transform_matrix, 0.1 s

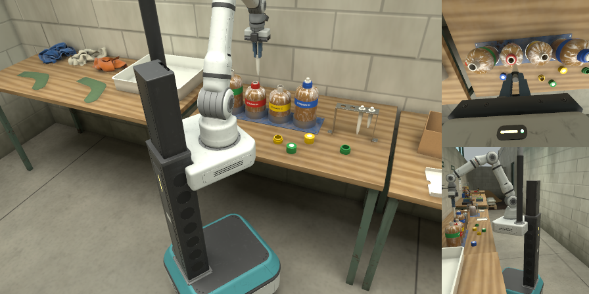R 458 312 337, 1 0 -100, 56 -83 1, 12. Base. Camera -425 -978 966, 36 72 -60, 87 -49 -8
matrix: 0.829 0.559 0.011 0.458 0.559 -0.829 -0.003 0.312 0.007 0.008 -1.000 0.337; gripper: 0.012
base: 0.000 0.000 0.000

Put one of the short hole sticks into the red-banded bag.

matrix: 0.829 0.559 0.009 0.450 0.559 -0.829 0.003 0.324 0.009 0.003 -1.000 0.311; gripper: 0.000
